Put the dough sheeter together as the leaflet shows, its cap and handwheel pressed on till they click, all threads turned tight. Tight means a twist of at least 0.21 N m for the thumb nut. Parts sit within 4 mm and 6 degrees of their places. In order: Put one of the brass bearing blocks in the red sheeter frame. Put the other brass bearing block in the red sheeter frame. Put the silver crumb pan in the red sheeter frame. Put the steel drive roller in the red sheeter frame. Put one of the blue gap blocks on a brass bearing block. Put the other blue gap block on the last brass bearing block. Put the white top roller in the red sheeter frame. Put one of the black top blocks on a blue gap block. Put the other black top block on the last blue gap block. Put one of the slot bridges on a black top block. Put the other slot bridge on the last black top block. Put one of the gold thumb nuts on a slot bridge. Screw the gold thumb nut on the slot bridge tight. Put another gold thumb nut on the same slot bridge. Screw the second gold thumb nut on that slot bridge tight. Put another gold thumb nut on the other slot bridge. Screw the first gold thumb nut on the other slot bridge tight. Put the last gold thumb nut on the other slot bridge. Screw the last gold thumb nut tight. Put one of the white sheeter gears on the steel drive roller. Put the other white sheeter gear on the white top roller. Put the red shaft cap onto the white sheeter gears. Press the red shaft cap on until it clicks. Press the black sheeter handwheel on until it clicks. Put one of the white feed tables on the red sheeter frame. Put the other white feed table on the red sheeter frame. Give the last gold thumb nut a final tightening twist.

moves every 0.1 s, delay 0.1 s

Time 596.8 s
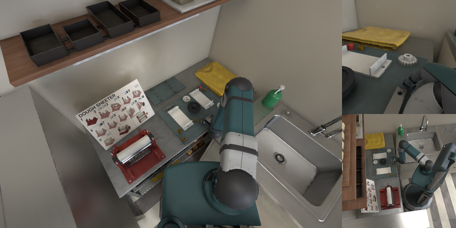C558 R566738386464580548580500560058t516498625i515597626m507544570e564609345

hold
Rt499508501m500500497
R500500501497497497500
R500499502492492493500m500500497
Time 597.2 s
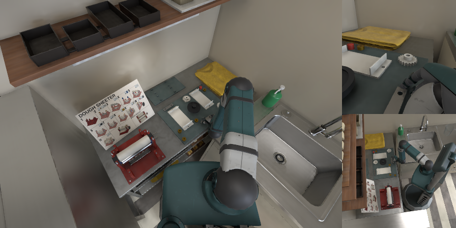C558 R566738386464580547580500561059t516497625i515598625m507544566e564609345

R500499502490489491500
R500499502490488491500
R500500502493491493500t498508501i501491502m500501499
R500500501
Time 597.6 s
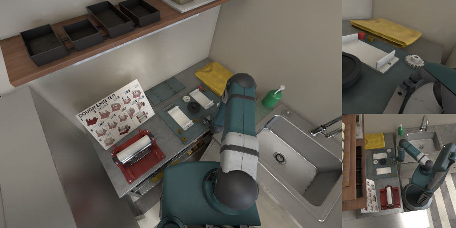C558 R566737387469590530569500572059t516497625i515598625m507544564e564604344

hold
hold
R500492500
R500482500
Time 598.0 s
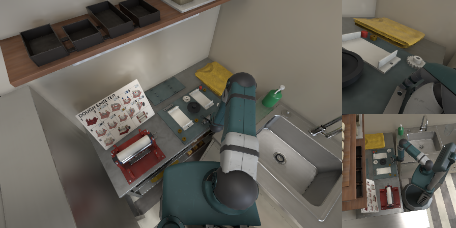C558 R566737386470591529568500573059t515497625i516598626m507545563e564603344

R497467501501499500500
R490457502501497500500
R472466506500493500500
R455482510500490500500
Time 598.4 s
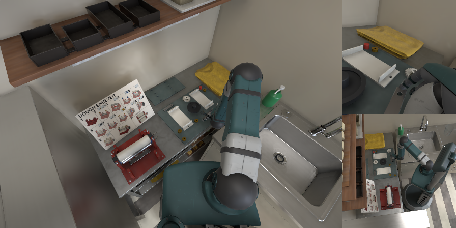C558 R563723387469591529566499575059t514497625i516597626m507545563e562591342

R447493512500488500500
R445497512500488500500
R445498510500488500500
R444498507500488500500t502508501i500493501
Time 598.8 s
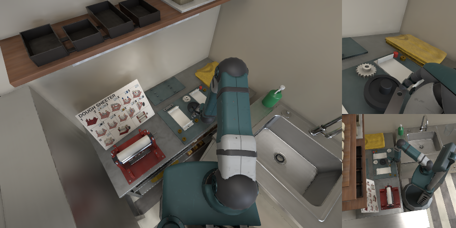C558 R541720392465591522552499586059t514497625i516597626m507545563e549586342

R443496504500488500500
R443495501500488500500
R444493498500488500500
R445492494500489501500
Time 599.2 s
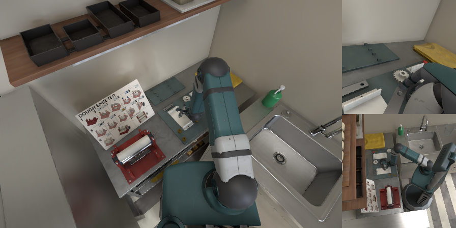C558 R517718393462591515535499594059t515498625i515597626m507545563e534586342

R446490490500489501500
R446489487500488500500
R447489484500488500500
R447489482500489500500
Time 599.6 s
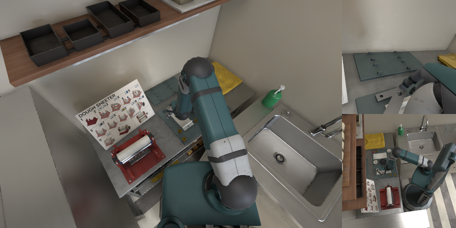C558 R494714388460591508518499598059t515498625i515597626m507545563e520582338

R449488479500489501500
R451488476500489500500
R452488472500489500500
R454488469500489500500
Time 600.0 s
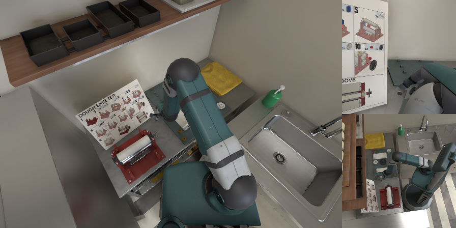C558 R472709379459591501501499600059t515498625i515597626m507545563e509578331

R456488466500489500500
R458488464500489500500
R460489461500489500500
R462489460500489500500
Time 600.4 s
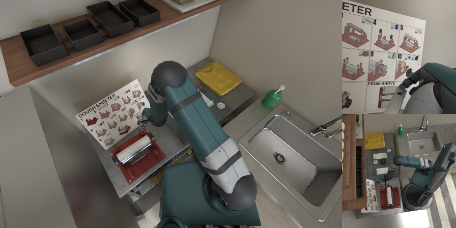C558 R454704364459591494484499599059t515498625i515597626m507545563e499574322

R464488457500489500500
R467488455500489500500
R470488453500489500500
R473488452500489500500
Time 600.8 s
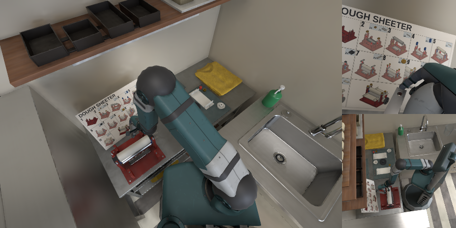C558 R440699346461591487467499595059t515498625i515597626m507545563e491569312

R476488450500488500500
R478488449500488500500
R480488448499489500500
R481490449499489500500
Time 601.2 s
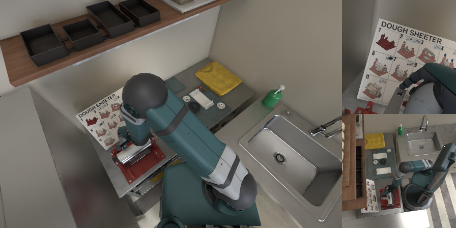C558 R430694324464591481451499587059t515497625i515598626m507545563e486564300

R483497453500489500500
R485503461500491500500
R491504477499495500500
R497501491
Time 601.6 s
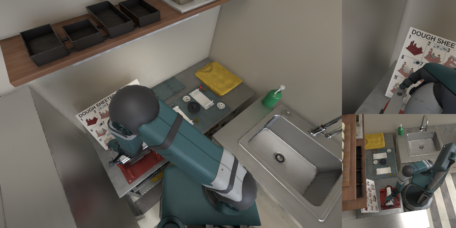C558 R424694307467591475439499579059t516497625i515598626m507545563e482562290

hold
R500499499500500501500
hold
hold
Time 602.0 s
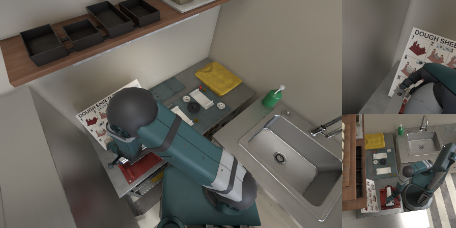C558 R424694305467591475439499579059t516497625i515598626m507545563e481562289

R500503500500500502500
R500507499501500504500
R500508499
R501506499
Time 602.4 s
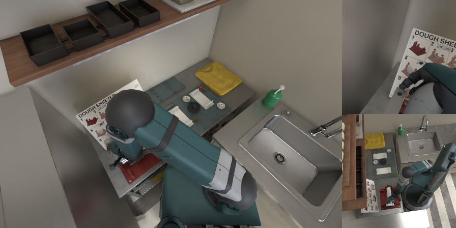C558 R423696305464590476439497579059t516497625i515597626m507545563e480564290

Rt499508501i500493501
hold
hold
R500500501500501500500
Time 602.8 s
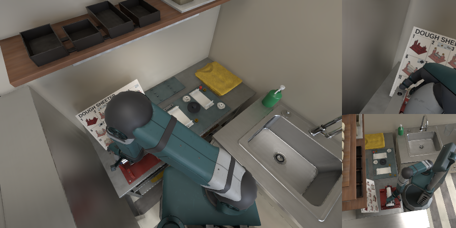C558 R423697305464590476439496579059t515497625i515597626m507545563e479566290

R500500502
hold
R499499501500500500500
R498499500
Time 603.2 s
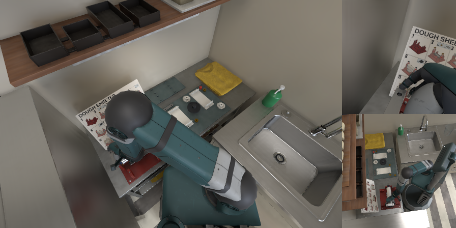C558 R423697305463590476439497579060t515496624i515597626m507545563e479566290

R499499499
R500500499
R500500498
R501500498
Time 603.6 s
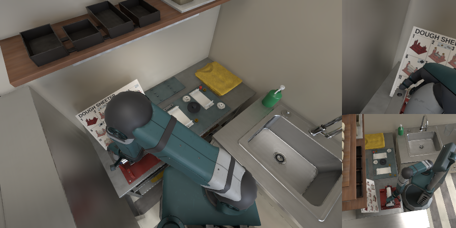C558 R423697305463590476439497579060t514496624i515597626m507545563e479566290

R502499499
R502499500t503509501
R502500501
hold
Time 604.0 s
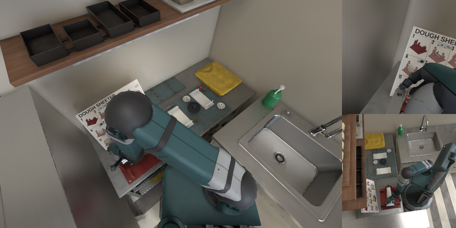C558 R424697305463590476439497579059t515497624i515597626m507545563e479566290

R501499502
R500499502
R499499502
R499500500
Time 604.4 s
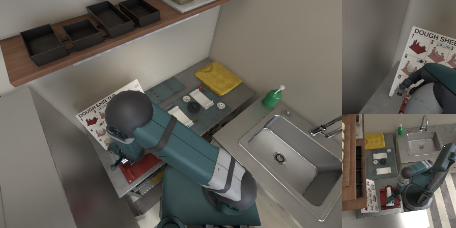C558 R424697305463590476439497579059t516497624i515597626m507545563e479566290

Rt499509501
R500499499
hold
hold
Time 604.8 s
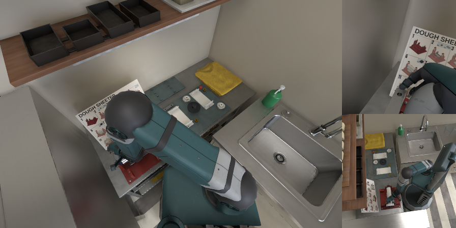C558 R423697305463590476439497579059t515497624i515597626m507545563e479566290

R500500500
R500501500
R500504500
R501508500
R501511500
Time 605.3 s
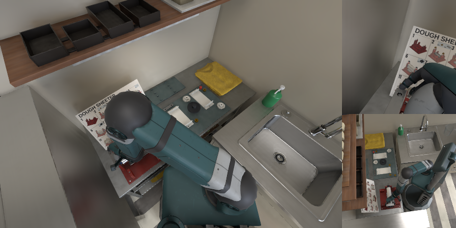C558 R423698305463590476439497579059t515497624i515597626m507545563e478567290

R500510500
R500506500
hold
hold
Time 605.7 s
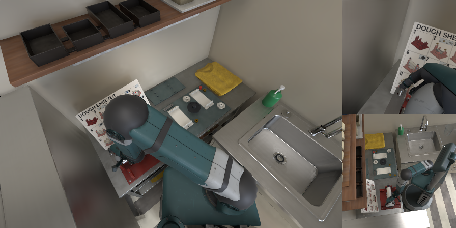C558 R423702305463590476439497579059t515497624i515597626m507545563e476570291

R500500500
hold
Rt502508501
hold
R500500500
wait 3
Rt501506501i500494501
Rt500502500i500498500
Rt500499500i500501500
Rt500497500i500503500
Rt500494500i500505500m500500501
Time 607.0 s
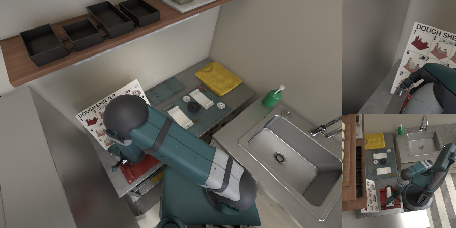C558 R423702305463590476439497579062t515495624i515599625m507545563e476570291

Rt500494499i500504499m500499505
Rt500497500m500500506
Ri500501500m500500506
Rm500500506
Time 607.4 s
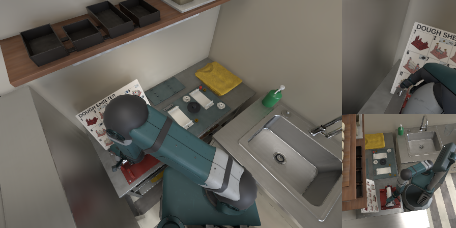C558 R423702305463590476439497579069t515489623i515602625m507544568e476570291

hold
R501498500
R502492501m499500501
R503485503500501500500
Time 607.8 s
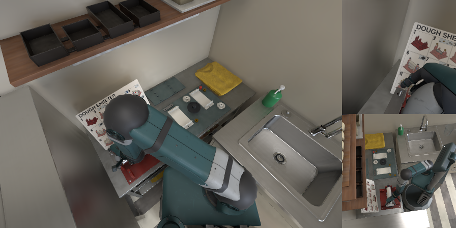C558 R424701305463590476439497579069t515490624i515603624m507544573e477570291

R505474504
R506468504500501500500
R505479502
hold
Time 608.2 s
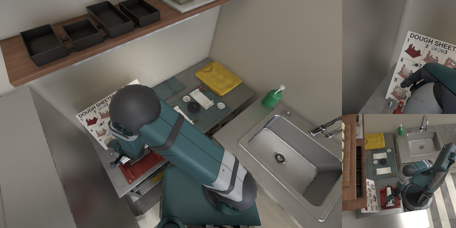C558 R425690307463590477441496580069t515490624i515603624m506544574e483561290

hold
hold
hold
R501501503501500500500t500501501i500498501
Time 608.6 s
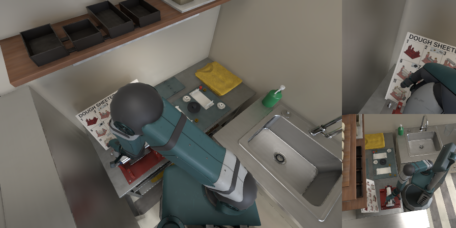C558 R426690307463590476441497580069t515490624i515603624m506544574e484559289

R505506521504501498500t500505501i500495501
R509512541506501495500t500509502i500491502m501500498
R512515551508501494500t500505501i500497500m500500501
R513515552508501494500t500508500i500496499
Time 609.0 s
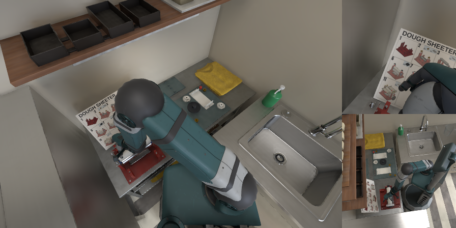C558 R428693318467593483441494581058t515496625i515593627m506544573e484562294

R515515551508501493500t500498500i500507499m500500501
R517514551508500493500t501500500i500503499m500500497
R520514551508500493500t500502499i500497499m500499500
R522514551507500493500t500507499i500491499
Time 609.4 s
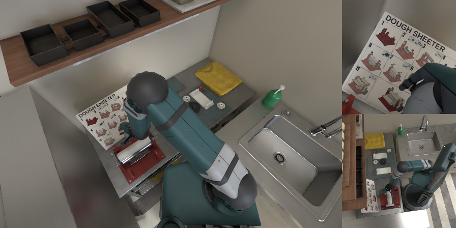C558 R435700340477597494441491580057t515498626i515596626m506544572e487567305

R524514549506500493500t500506499i500492499m500500502
R526514548506500493500t500507499i500490499
R528514547506500493500t500509500i500495500
R530514546506500492500t500510500i500495500
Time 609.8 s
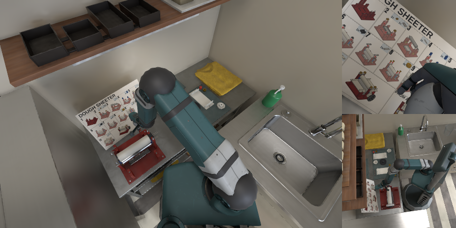C558 R445707362488599503440490579041t515507625i515583625m506544574e491574316

R531514544505500492500t500510500i500495500
R533514543505500492500t500509500i500495500
R536514541505500492500t500502500i500495500
R537513540504500492500t500503500i500495500
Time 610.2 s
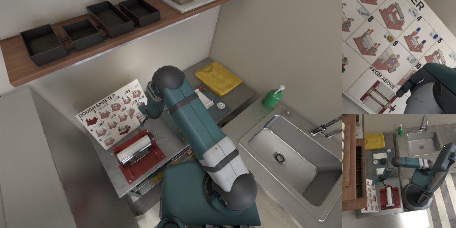C558 R459713381499599510438491578027t515519625i515577625m506544575e498581326

R539513539504500492500t500503500i500495500
R540514537504500492500t500503499i500498500m500500499
R540513535503500492500t500508498i500493499m500500497
R541513535503500492500t500502500i500498500m501500500
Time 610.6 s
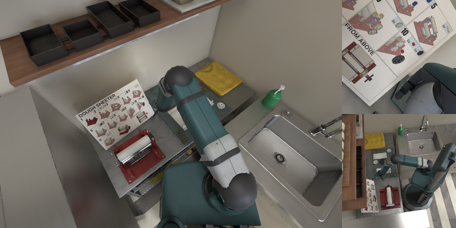C558 R475719397511598515437495578022t515522624i515573625m506544574e506588334

R542513535503500492500t500504499i500496499m500500499
R540513532502499492500t500499500i500500501m500500502
R525507520t500503500i500496500m500500499
R509502507t500500501i499500500m500500501
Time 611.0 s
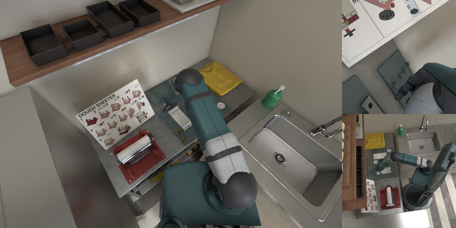C558 R492724411522596518436500577016t515525624i515569625m506543573e515595340

Rt500499501i500501500
hold
R501502500500500500500
R502512501
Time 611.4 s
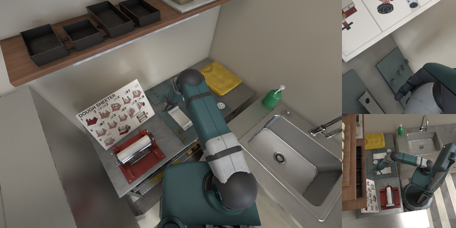C558 R493725412522596519436500577017t515525625i516569625m506543574e517596341

R502522502
R502524502500501500500
R503521502
R502516501
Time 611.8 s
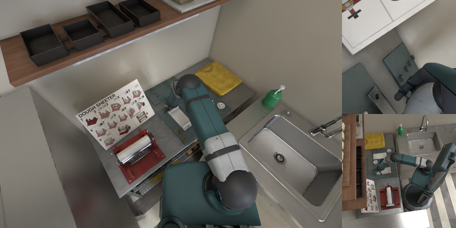C558 R494733412522596518437500578017t515525625i516569625m506543574e517603342

R501510501
R501506500
Rt501506500i500495500
hold
